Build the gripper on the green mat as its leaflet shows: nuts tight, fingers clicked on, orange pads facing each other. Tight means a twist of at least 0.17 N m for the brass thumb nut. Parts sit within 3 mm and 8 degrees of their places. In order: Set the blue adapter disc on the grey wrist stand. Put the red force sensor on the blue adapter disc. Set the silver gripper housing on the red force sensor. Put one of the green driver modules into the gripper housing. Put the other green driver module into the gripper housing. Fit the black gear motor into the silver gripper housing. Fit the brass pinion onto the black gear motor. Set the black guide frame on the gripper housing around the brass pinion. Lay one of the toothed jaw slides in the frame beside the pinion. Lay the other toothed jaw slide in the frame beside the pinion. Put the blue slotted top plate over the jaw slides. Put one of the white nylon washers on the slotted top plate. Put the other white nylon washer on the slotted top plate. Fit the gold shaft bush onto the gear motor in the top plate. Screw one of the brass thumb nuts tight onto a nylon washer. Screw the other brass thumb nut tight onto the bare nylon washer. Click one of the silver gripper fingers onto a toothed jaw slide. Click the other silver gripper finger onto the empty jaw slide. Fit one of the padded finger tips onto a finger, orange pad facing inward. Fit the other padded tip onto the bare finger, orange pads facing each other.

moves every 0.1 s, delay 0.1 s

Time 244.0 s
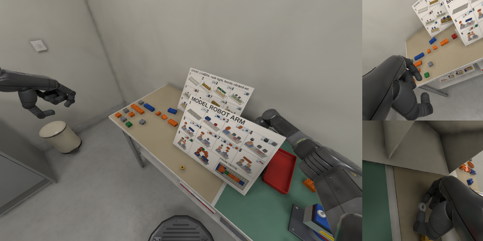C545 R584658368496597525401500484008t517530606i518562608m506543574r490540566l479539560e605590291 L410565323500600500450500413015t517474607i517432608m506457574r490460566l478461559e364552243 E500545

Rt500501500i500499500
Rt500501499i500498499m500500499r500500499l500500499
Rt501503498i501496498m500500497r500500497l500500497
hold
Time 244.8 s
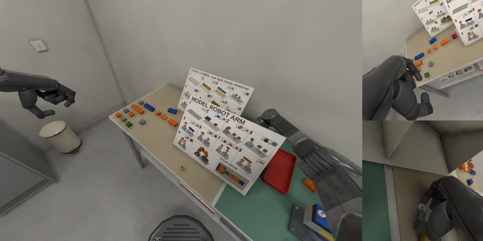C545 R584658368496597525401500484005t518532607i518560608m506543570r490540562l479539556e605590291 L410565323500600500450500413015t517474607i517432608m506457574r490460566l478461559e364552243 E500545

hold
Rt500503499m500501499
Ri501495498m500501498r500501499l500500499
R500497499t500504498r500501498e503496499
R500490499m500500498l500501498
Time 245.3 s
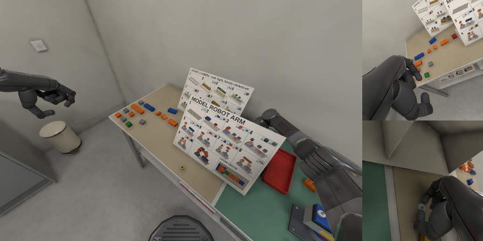C545 R584658368496597525401500484006t518532607i518560608m506544567r490541560l478540554e605590291 L410565323500600500450500413015t517474607i517432608m506457574r490460566l478461559e364552243 E500545

R500480500501501500500t500503498
R501471500501503500500t499502499i500496498l501500500
R501464500500507500500m500500501r500500501
R500457499500512500500l501499502
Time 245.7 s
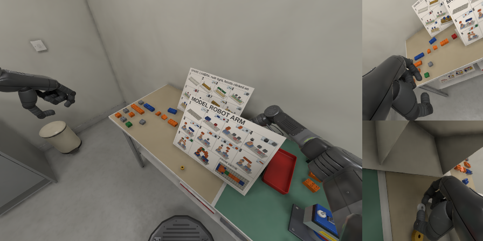C545 R584650368497597526401500487006t518532607i518560608m506544566r490542558l479541553e609587289 L410565323500600500450500413015t517474607i517432608m506457574r490460566l478461559e363552243 E500545

R499451499500517500500m500500502
R499446499500519501500e525477481
R500446499500520501500e522475484
R500449499500518501500
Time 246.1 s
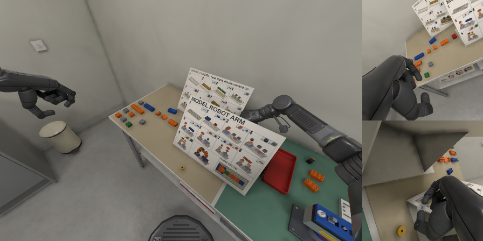C545 R584631368502597526400500509006t517531607i518560608m506544567r490542560l479540554e618580283 L410565323500600500450500413015t517474607i517432608m506457574r490460566l478461559e363552243 E500545

R499455499500517501500
R499462500500514500500
R500473500499510500500
R500485500
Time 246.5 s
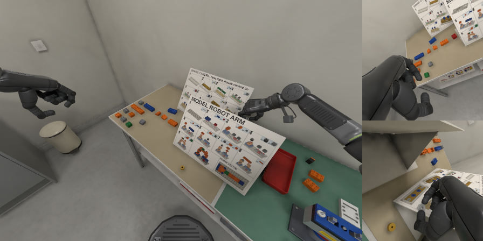C545 R584615368508597525405500530006t517531607i518560608m506544568r490542560l479540554e624572278 L410565323500600500450500413015t517474607i517432608m506457574r490460566l478461559e363552243 E500545

hold
hold
hold
B500500497
B499500489
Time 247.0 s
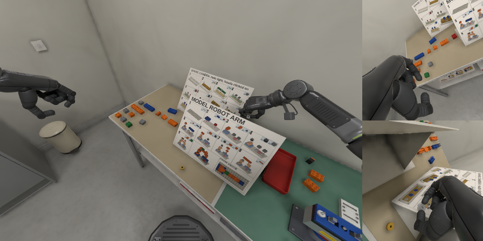C545 R584613368508597524406500533006t517531607i518560608m506544568r490542560l479540554e624571278 L410565323500600500450500413015t517474607i517432608m506457574r490460566l478461559e363552243 E500545

B498501476
B497502463
R501499499 B496502452
R501499499501500500500 B495503442
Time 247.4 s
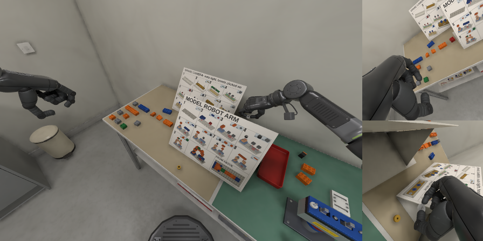C545 R584613368508597524405500533006t517531607i518560608m506544568r490542560l479540554e624571278 L410565323500600500450500413015t517474607i517432608m506457574r490460566l478461559e363552243 E500545

B495503434
B495503427
B494503424
B494504421
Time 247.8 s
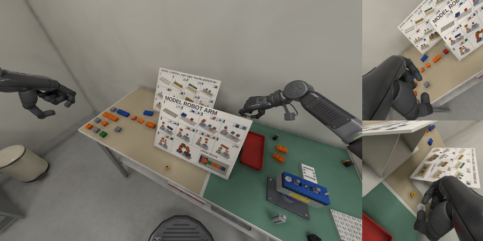C545 R584613368508597524405500533006t517531607i518560608m506544568r490542560l479540554e624571278 L410565323500600500450500413015t517474607i517432608m506457574r490460566l478461559e363552243 E500545

B494504423
B494504426
B495503431
B495503438
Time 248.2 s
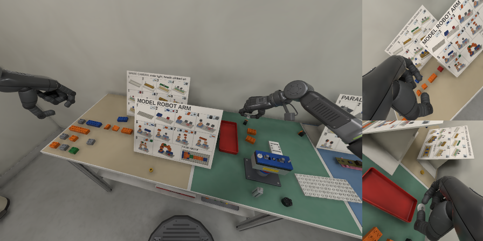C545 R584613368508597524405500533006t517531607i518560608m506544568r490542560l479540554e624571278 L410565323500600500450500413015t517474607i517432608m506457574r490460566l478461559e363552243 E500545

B496502447
B497502457
B498501469
B498501483
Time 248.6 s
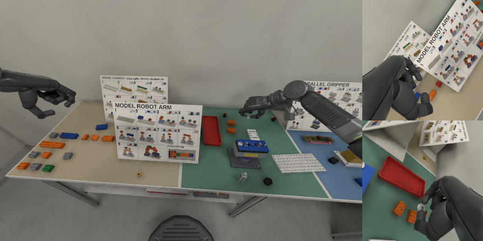C545 R584613368508597525405500533006t517531607i518560608m506544568r490542560l479540554e624571278 L410565323500600500450500413015t517474607i517432608m506457574r490460566l478461559e363552243 E500545

hold
hold
hold
hold
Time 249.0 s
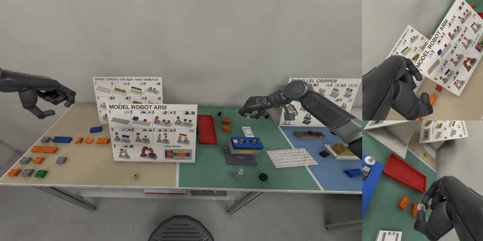C545 R584613368508597525405500533006t517531607i518560608m506544568r490542560l479540554e624571278 L410565323500600500450500413015t517474607i517432608m506457574r490460566l478461559e363552243 E500545

R502499495500502500500
R503499489500505500500
R505500483500507500500
R506500478500509500500
